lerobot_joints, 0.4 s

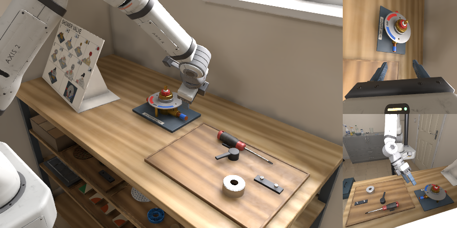R joints 18 36 102 60 38 9, 676 -76 154, 45 42 -79, 83 13 55, 70. Torso joints 526. Base. Camera -15 -664 639, 61 60 -52, 70 -72 -1
{"j1.pos": 18.2, "j2.pos": 35.8, "j3.pos": 101.9, "j4.pos": 60.2, "j5.pos": 38.5, "j6.pos": 9.0, "grip.pos": 64, "t1.pos": 526.4, "forward.pos": 0.0, "left.pos": 0.0, "turn_left.pos": 0.0}

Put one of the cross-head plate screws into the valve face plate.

{"j1.pos": 24.3, "j2.pos": 39.1, "j3.pos": 93.6, "j4.pos": 42.1, "j5.pos": 45.2, "j6.pos": -21.8, "grip.pos": 64, "t1.pos": 526.3, "forward.pos": 0.1, "left.pos": 0.0, "turn_left.pos": 0.0}
